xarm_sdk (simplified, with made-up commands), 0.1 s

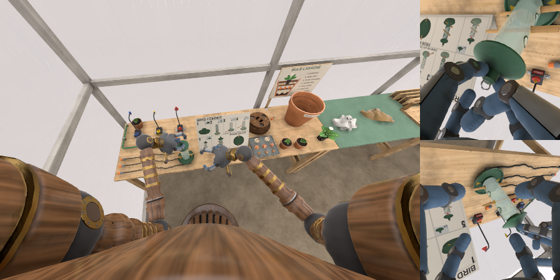R 476 21 222, 23 63 -74, 25 70 67, 101, tips 0 -60 179, 60 0 179, 0 61 179, -60 0 179. L 570 217 233, 44 -44 -78, -57 54 -62, 0, tips 0 -34 122, 18 1 181, 0 -47 179, -18 1 181. Base. Camera 101 1 1061, 52 2 -85, 3 -100 0
right.set_servo_cartesian([476.2, 21.0, 221.8, 137.9, 0.0, 160.2])
right.set_gripper_position(438)
right.move_thumb(0.0, -59.7, 178.9)
right.move_index(60.2, -0.3, 179.2)
right.move_middle(-0.3, 60.5, 179.0)
right.move_ring(-60.1, 0.4, 179.0)
left.set_servo_cartesian([570.2, 217.1, 232.9, -141.4, -0.8, -134.2])
left.set_gripper_position(0)
left.move_thumb(0.0, -34.2, 121.8)
left.move_index(18.0, 1.3, 181.3)
left.move_middle(-0.2, -47.4, 179.0)
left.move_ring(-17.6, 1.5, 180.8)
base.move(0.0, 0.0, 0.0)

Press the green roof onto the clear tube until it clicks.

right.set_servo_cartesian([476.4, 21.2, 221.8, 137.9, -0.1, 160.2])
right.move_thumb(0.0, -59.5, 178.9)
right.move_index(60.1, -0.4, 179.2)
right.move_middle(-0.3, 60.1, 178.9)
right.move_ring(-60.4, 0.4, 178.8)
left.set_servo_cartesian([573.1, 217.6, 233.4, -141.4, -0.8, -134.2])
left.move_thumb(0.0, -34.1, 121.9)
left.move_index(1.3, 1.5, 172.3)
left.move_middle(-0.2, -47.1, 178.9)
left.move_ring(0.6, 0.8, 171.2)
base.move(-3.9, 0.1, 0.0)
